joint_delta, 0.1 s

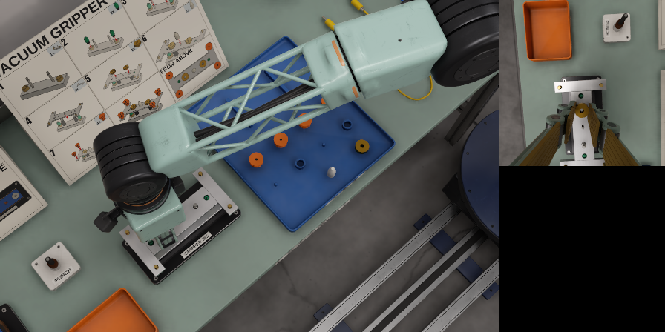R joints 23 65 43 0 72 168, 1012 -420 99, 0 0 -100, -20 -98 0, 26. Torso joints 145. Base. Camera 1113 -64 1301, -24 -27 -93, -75 66 0

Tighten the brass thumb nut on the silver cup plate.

R499500498500501501510 B500500500
